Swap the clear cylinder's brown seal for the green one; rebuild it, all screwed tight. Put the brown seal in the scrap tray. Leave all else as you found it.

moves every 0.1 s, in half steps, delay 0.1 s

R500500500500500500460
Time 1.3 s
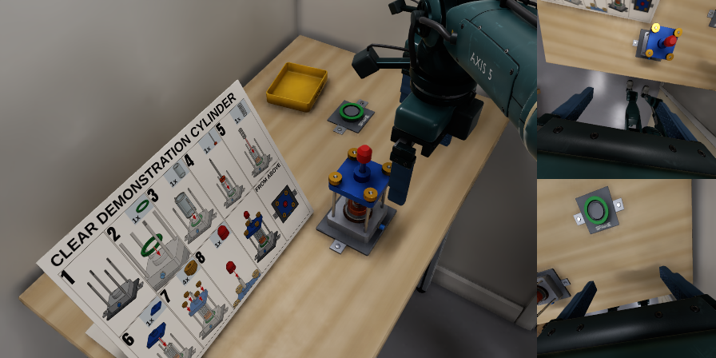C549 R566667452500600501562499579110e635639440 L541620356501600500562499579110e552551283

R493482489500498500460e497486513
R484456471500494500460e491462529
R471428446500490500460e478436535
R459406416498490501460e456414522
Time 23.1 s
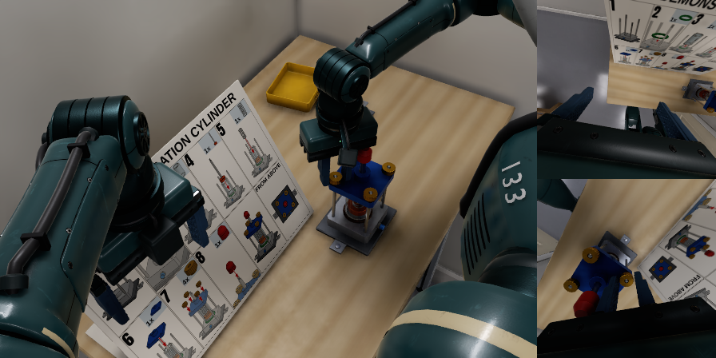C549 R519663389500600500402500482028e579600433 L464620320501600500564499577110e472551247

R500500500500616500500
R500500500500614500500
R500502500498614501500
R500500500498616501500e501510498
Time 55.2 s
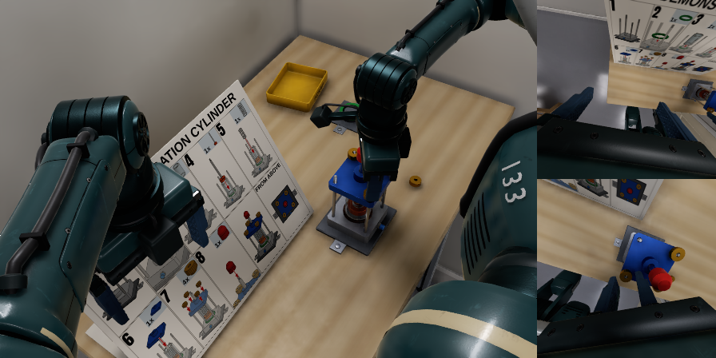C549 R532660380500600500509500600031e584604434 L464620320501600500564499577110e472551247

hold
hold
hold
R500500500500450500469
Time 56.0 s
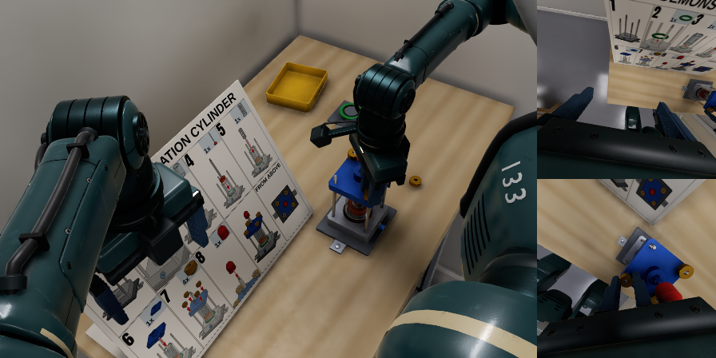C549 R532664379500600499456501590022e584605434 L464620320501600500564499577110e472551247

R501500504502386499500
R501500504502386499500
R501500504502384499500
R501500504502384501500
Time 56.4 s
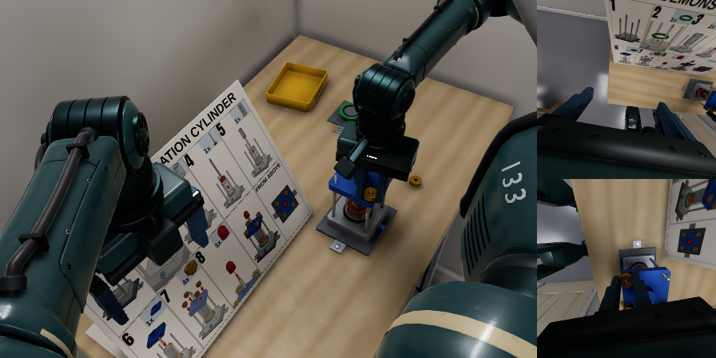C549 R532664379501600499406501533021e583602435 L464620320501600500564499577110e472551247

R501500504502386501500e499480502
R501500504502386501500
R501500504502384501500
R501500504502384501500
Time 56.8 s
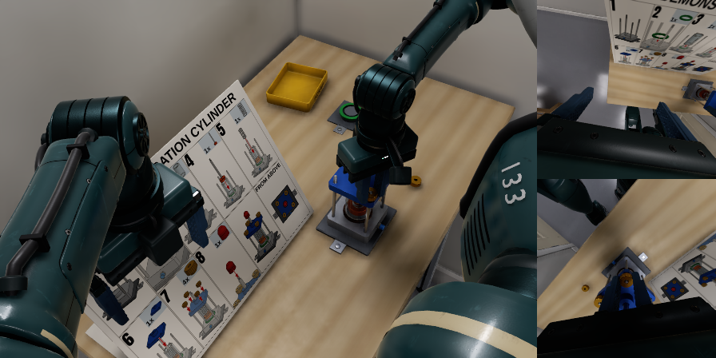C549 R532663379500600500414500449021e582598435 L464620320501600500564499577110e472551247

R501500502502384499500
R501500502502384499500e496480501
R501500502502386499500
R501500502502386499500
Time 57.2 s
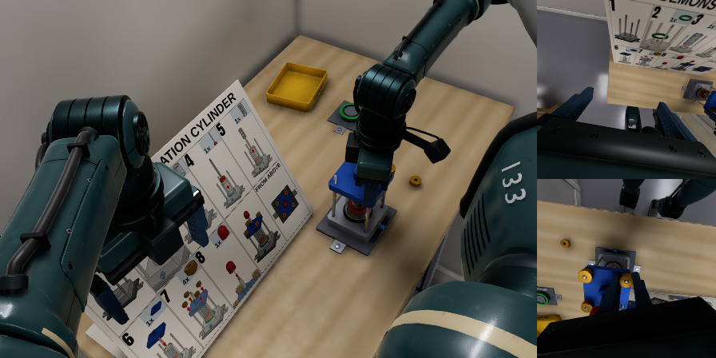C549 R532663380500600500486500401021e582596435 L464620320501600500564499577110e472551247

R501500502502392501500
R501500502502432501500
hold
hold
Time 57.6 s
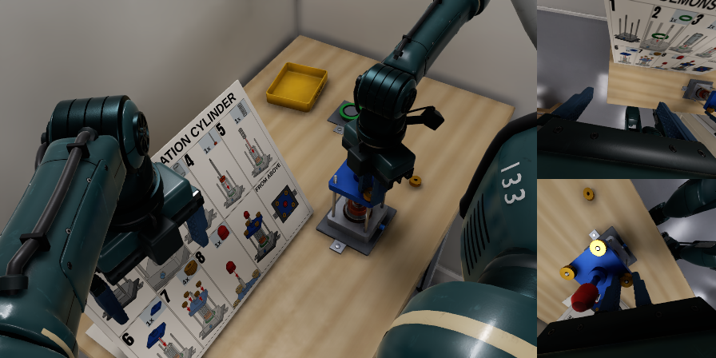C549 R532663380500600499556500417021e582594435 L463620320501600500564499577110e472551247

R501500502502500499500
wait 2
R501500502500550500515
R501500502500598500507
R500500500502614499500e498504501
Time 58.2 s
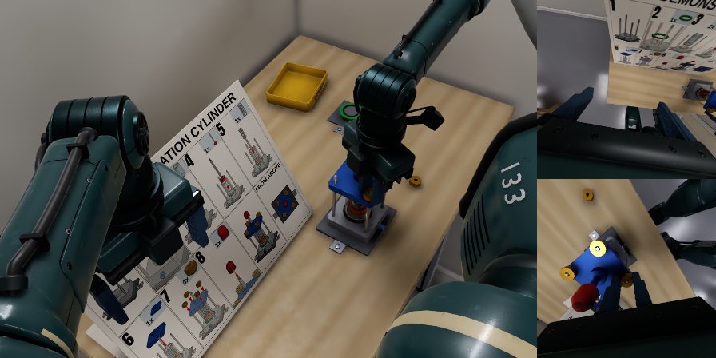C549 R532663380500600499543500410027e582594435 L464620320501600500564499577110e472551247

R500500500502614499500
R498500499500614500500
R500500500500616500500
R500500500500616500500
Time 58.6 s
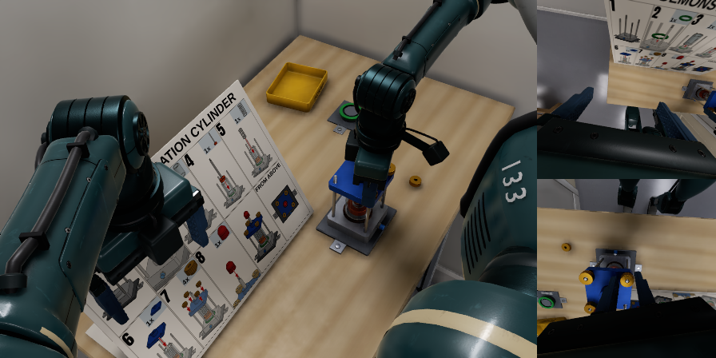C549 R532663380500600500458500409028e582596435 L464620320501600500564499577110e472551247

R500500500501614502500
R500500500501614502500e502510499
R500500500498616501500
R500500500498616501500
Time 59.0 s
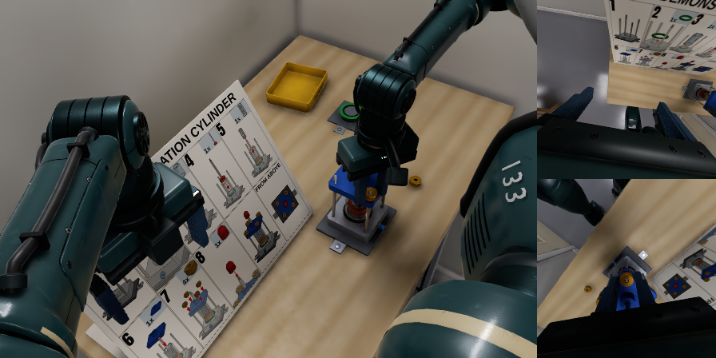C549 R532663380500600501403500474028e582600435 L464620320501600500564499577110e472551247

R500500500500614500500
R500500500500614500500e499508498
R500502500500616500500
R500502500500616500500
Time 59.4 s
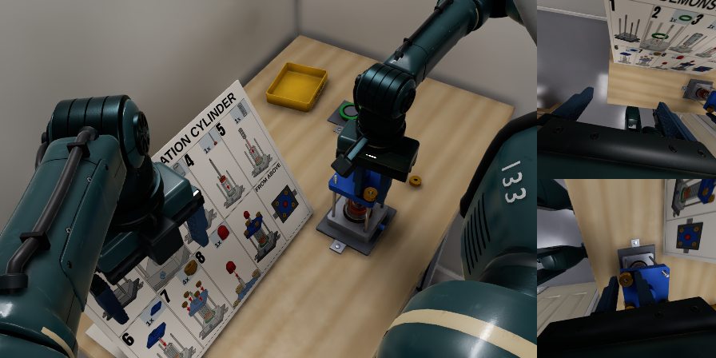C549 R532663380500600500419500558028e583602435 L464620320501600500564499577110e472551247

R500500500498614501500
R500500500498614501500
R500500500500614500500e502510499
R500500500500614500500
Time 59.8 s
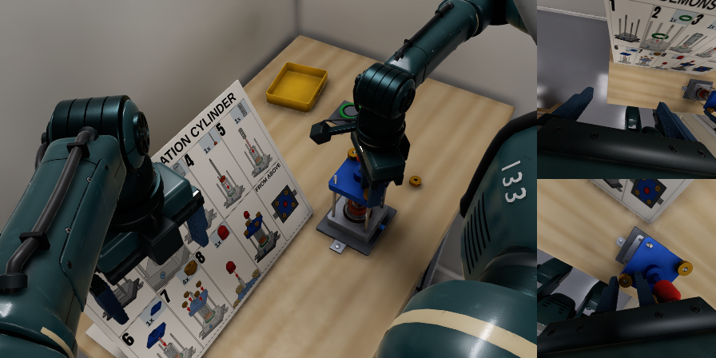C549 R532663380500600500493500600028e584606434 L464620320501600500564499577110e472551247

R500498500500616500500
R500500500498616501500
R500502500499614502500
R500500500500614500500e504512499
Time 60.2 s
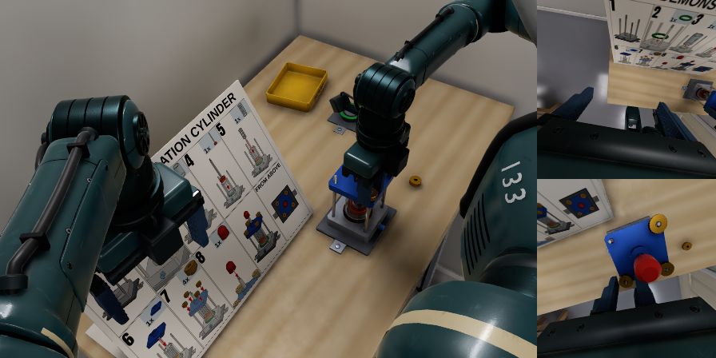C549 R532663380500600499573500569028e585609434 L464620320501600500564499577110e472551247

R500500500500616500500
R500500500500616500500
R500500500500606500500
R500500500500566500500
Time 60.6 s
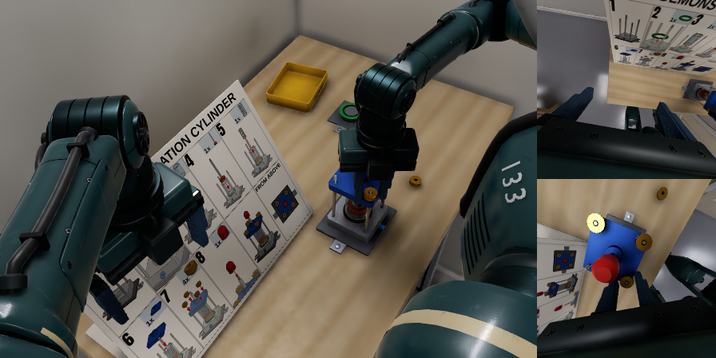C549 R532663380500600500597500477028e585614432 L464620320501600500564499577110e472551247

hold
hold
hold
R502500499500450500472e499486504
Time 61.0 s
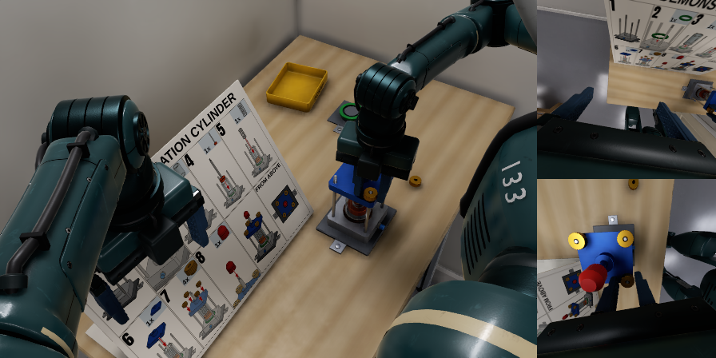C549 R532663380500600500591500459028e585615432 L464620320501600500564499577110e472551247

R500500500500402500500
R500500500500388500500
R500500500500386500500
R500500500500384500500e497476505
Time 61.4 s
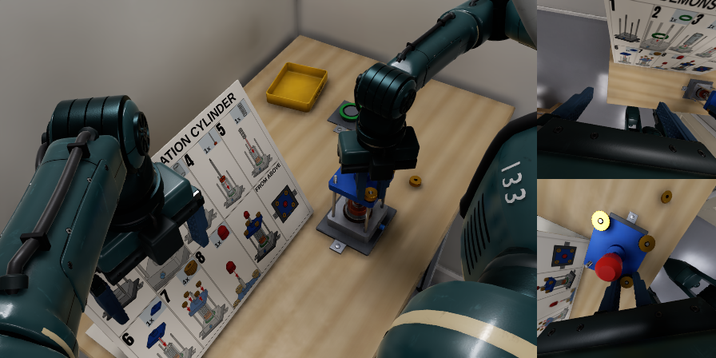C549 R532663380500600500596500527022e585611433 L464620320501600500564499577110e472551247

R502500499502384499500
R502500499502386499500
R502500499502386499500
R502500501501384498500
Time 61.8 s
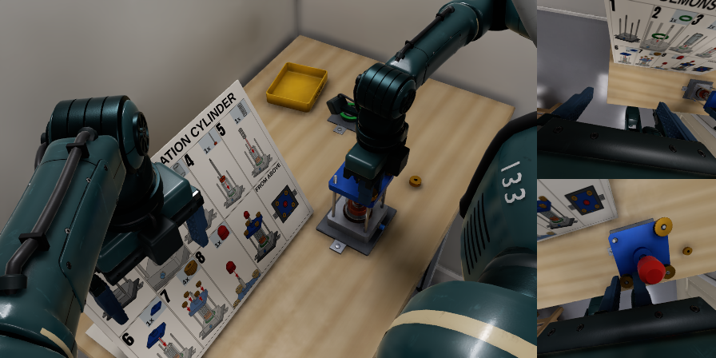C549 R532663380499600499541501591022e584607434 L463620320501600500564499577110e472551247

R502500501501384498500e495478503
R502500501502386499500
R503500503502386499500
R503500503502384499500
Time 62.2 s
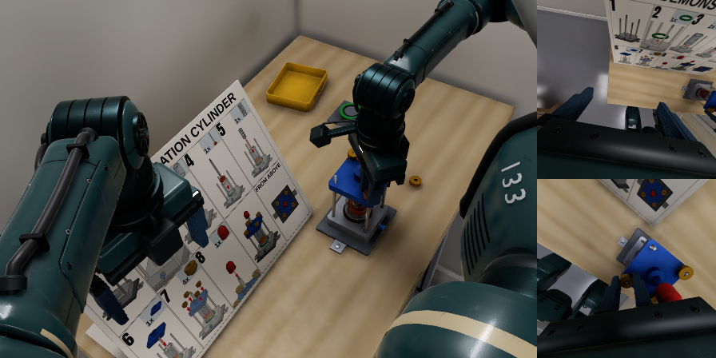C549 R532663379500600499465501594022e584604434 L463620320501600500564499577110e472551247

R503500503504384499500
R501500504504386501500
R501500504502386501500e496480501
R502500506502386501500
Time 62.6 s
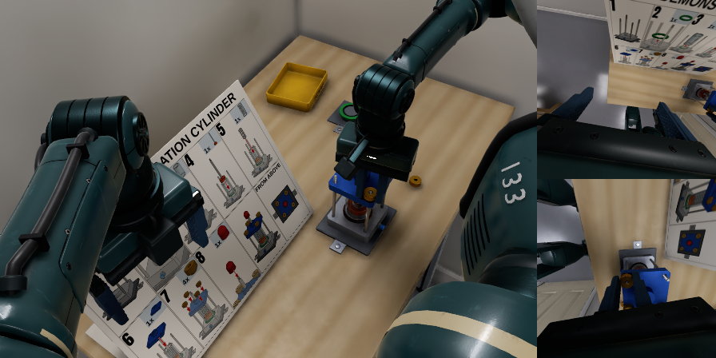C549 R532663379501600499402501522022e583601435 L464620320501600500564499577110e472551247

R502500506502384501500
R499500504502384501500
R499500504502386501500
R499500504502386501500e498484501
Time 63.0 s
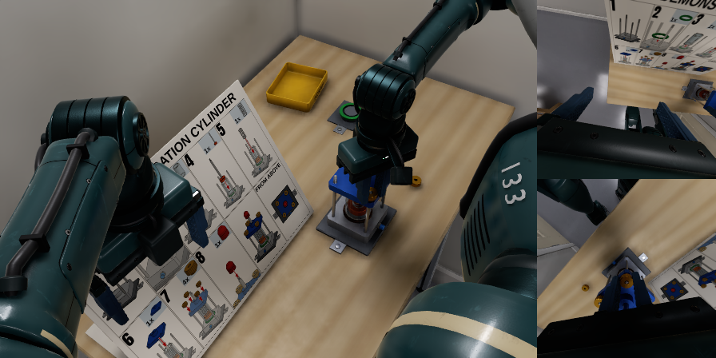C549 R532663379501600500415500448022e582599435 L464620320501600500564499577110e472551247

R497500505502386501500
R497500503502384501500
R497500503502384501500
R497500503501386502500e498486499
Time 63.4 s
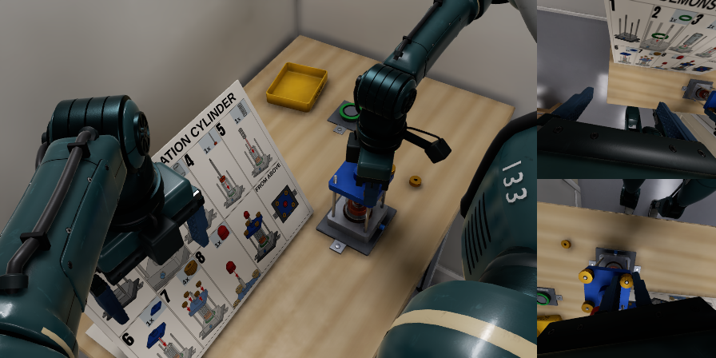C549 R533663379500600500486500401022e582596435 L464620320501600500564499577110e472551247

R496500501501394502500
R496500501502434501500
R496500501501476502500
hold
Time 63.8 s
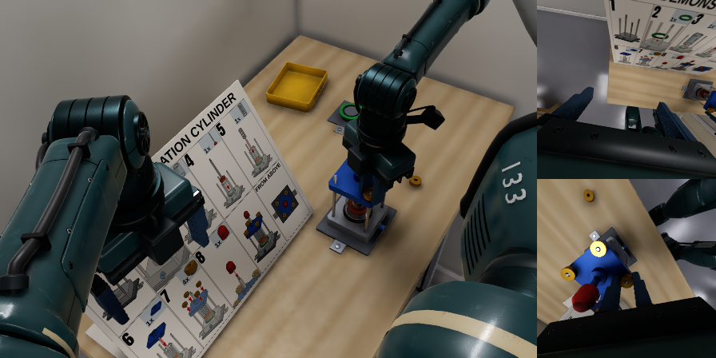C549 R533663380500600500554500416022e581594435 L464620320501600500564499577110e472551247

hold
R498500501501550502515
R498500501501600502506
R498500501500614500500e500506500
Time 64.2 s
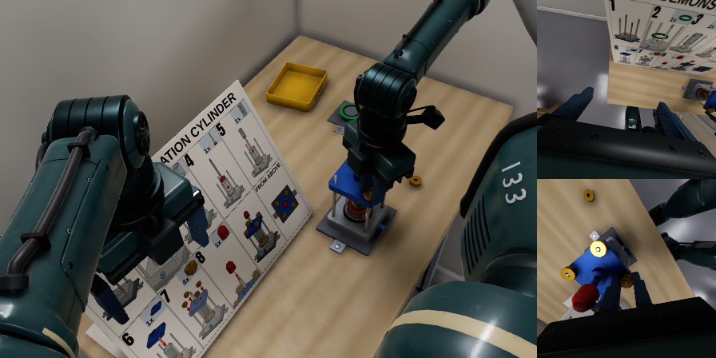C549 R532663380500600500543500410024e582594435 L464620320501600500564499577110e472551247

R500500500500614500500
R500500500501616502500
R500500500500616500500
R500500500500614500500
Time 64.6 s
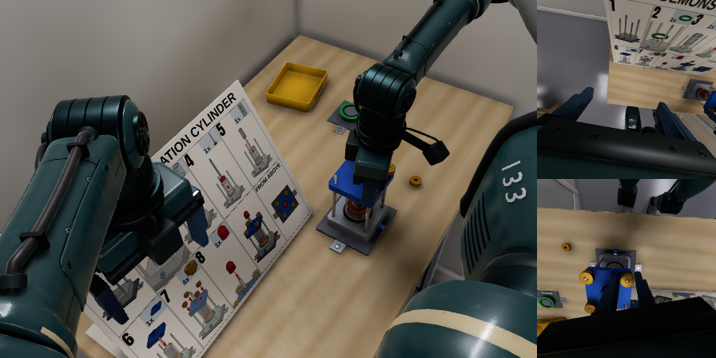C549 R532663380500600500448500414028e582597435 L464620320501600500564499577110e472551247

R500500500500614500500
R502500499500616500500e505508503
R500500500500616500500
R500500500500614500500
